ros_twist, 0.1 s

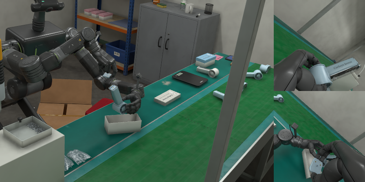R 511 68 274, -1 13 -99, 96 29 3, 36, tips 15 19 124, 24 70 125, 7 69 125, -10 42 56, -22 42 51. L 636 55 165, -19 -98 4, -98 19 -4, 49, tips 10 -15 124, 18 -79 125, 5 -80 125, -11 -80 121, -27 -74 109. Camera 1546 -1152 965, -51 74 -43, 79 61 10

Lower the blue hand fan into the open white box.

right_twist: {linear: {x: 0.127, y: -0.107, z: 0.093}, angular: {x: 0.22, y: 0.03, z: -0.71}}
right_gripper: {position: 0.021}
right_thumb: {thumb_x: 0.000, thumb_y: 0.000, thumb_z: 0.000}
right_index: {index_x: 0.000, index_y: 0.000, index_z: 0.000}
right_middle: {middle_x: 0.000, middle_y: 0.000, middle_z: 0.000}
right_ring: {ring_x: 0.000, ring_y: 0.000, ring_z: 0.000}
right_little: {little_x: 0.000, little_y: 0.000, little_z: 0.000}
left_twist: {linear: {x: 0.031, y: -0.034, z: -0.011}, angular: {x: -0.18, y: 0.23, z: -0.23}}
left_gripper: {position: 0.034}
left_thumb: {thumb_x: 0.000, thumb_y: 0.000, thumb_z: 0.000}
left_index: {index_x: 0.000, index_y: 0.000, index_z: 0.000}
left_middle: {middle_x: 0.000, middle_y: 0.000, middle_z: 0.000}
left_ring: {ring_x: 0.000, ring_y: 0.000, ring_z: 0.000}
left_little: {little_x: 0.000, little_y: 0.000, little_z: 0.000}
